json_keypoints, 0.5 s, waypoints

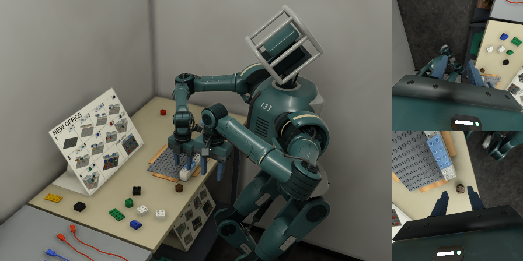R 399 -54 107, 0 0 -100, -71 70 0, 46. L 364 265 297, 1 0 -100, 73 -68 1, 46. Base. Camera 634 1284 1103, -18 -83 -52, -98 20 1
{"right": {"points": [399.3, -53.3, 226.9, 422.3, -76.7, 106.9, 375.5, -30.6, 106.9]}, "left": {"points": [362.2, 265.1, 416.6, 387.6, 243.2, 296.8, 339.5, 287.7, 296.4]}, "base": [0.0, 0.0, 0.000]}

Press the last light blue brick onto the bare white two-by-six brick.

{"right": {"points": [399.6, -53.3, 226.5, 422.5, -76.8, 106.5, 375.7, -30.6, 106.5]}, "left": {"points": [362.5, 265.4, 416.3, 388.0, 243.4, 296.5, 339.8, 287.9, 296.1]}, "base": [8.1, 24.4, -0.249]}
